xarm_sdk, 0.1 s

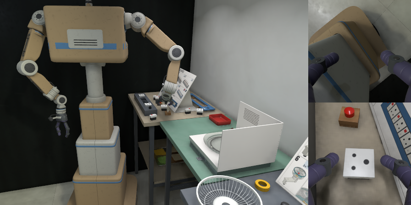R 134 -459 906, 76 3 -65, 3 -100 0, 58, tips 0 -37 146, 0 37 146. L -56 224 757, -17 -2 -98, 53 84 -11, 58, tips 0 38 146, 0 -37 147. Base. Camera -1364 -357 1454, 94 -2 -34, -1 -100 1
right.set_servo_cartesian([134.3, -459.3, 906.3, -179.9, -49.4, 1.9])
right.set_gripper_position(389)
right.move_thumb(0.0, -37.2, 146.2)
right.move_index(0.0, 37.1, 146.2)
left.set_servo_cartesian([-56.4, 224.0, 757.0, -173.5, -7.8, 146.9])
left.set_gripper_position(392)
left.move_thumb(0.0, 37.7, 146.3)
left.move_index(0.0, -37.0, 146.7)
base.move(0.0, 0.0, 0.0)

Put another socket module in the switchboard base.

right.set_servo_cartesian([134.8, -458.6, 896.9, -180.0, -49.2, 1.9])
right.set_gripper_position(391)
right.move_thumb(0.0, -37.5, 146.1)
right.move_index(0.0, 37.2, 146.3)
left.set_servo_cartesian([-56.4, 224.1, 756.9, -173.4, -7.9, 146.9])
left.set_gripper_position(396)
left.move_thumb(0.0, 38.3, 145.9)
left.move_index(0.0, -38.1, 146.7)
